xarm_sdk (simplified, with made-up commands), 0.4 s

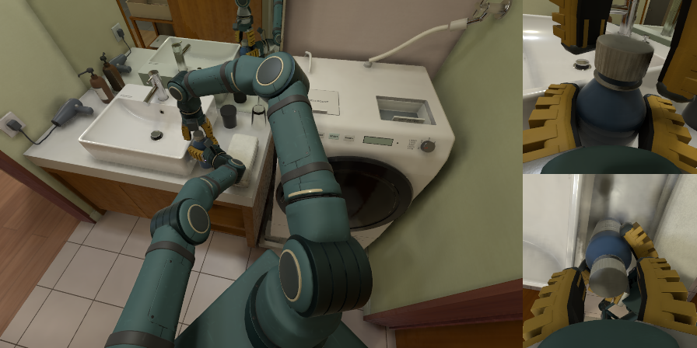R 654 -307 783, 0 -1 -100, -56 -83 1, 51. L 660 -307 725, 99 0 -10, 0 -100 0, 57. Camera 62 -50 1402, 41 -40 -82, -69 -72 0
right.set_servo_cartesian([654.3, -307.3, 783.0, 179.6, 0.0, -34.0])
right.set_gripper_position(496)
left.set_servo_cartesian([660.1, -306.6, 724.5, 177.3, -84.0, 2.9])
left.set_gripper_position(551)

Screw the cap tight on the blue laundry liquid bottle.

right.set_servo_cartesian([654.6, -307.1, 783.2, 179.6, 0.0, -30.0])
right.set_gripper_position(186)
left.set_servo_cartesian([660.3, -306.4, 724.7, 177.5, -84.0, 2.7])
left.set_gripper_position(383)
